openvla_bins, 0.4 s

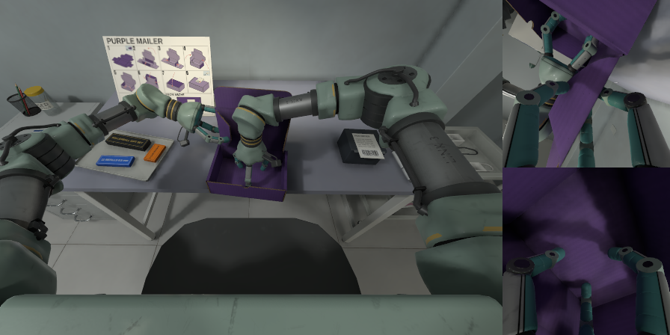R -1 14 643, -1 60 80, -93 30 -23, 73, tips 0 -45 147, 39 22 147, -38 22 147. L -74 -118 585, 93 31 20, -23 6 97, 36, tips 0 23 147, 33 -18 147, -14 -7 147. Base. Head 0 53. Camera 1290, 0 -60 -80

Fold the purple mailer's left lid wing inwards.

128 128 128 128 128 128 146 128 128 128 128 128 128 127 128 128 132 126 129 128 128 128 15 128 127 128 126 129 128 129 128 128 128 128 128 128 128
